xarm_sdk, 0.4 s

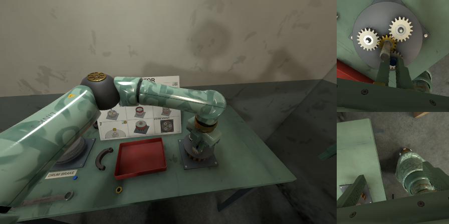R 317 -356 234, 0 -1 -100, -92 -38 1, 110. L 445 -59 91, 1 0 -100, -69 -73 0, 13. Base. Camera 173 15 484, 76 13 -64, 17 -99 0
right.set_servo_cartesian([317.4, -355.6, 233.8, 179.6, -0.6, -67.6])
right.set_gripper_position(850)
left.set_servo_cartesian([445.4, -58.7, 90.6, -179.9, -0.3, -43.5])
left.set_gripper_position(99)
base.move(0.0, 0.0, 0.0)

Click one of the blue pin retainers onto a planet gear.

right.set_servo_cartesian([318.5, -356.0, 233.7, 179.6, -0.6, -67.6])
left.set_servo_cartesian([445.0, -59.0, 93.2, -180.1, 0.0, -43.5])
left.set_gripper_position(0)
base.move(0.2, -0.1, 0.0)
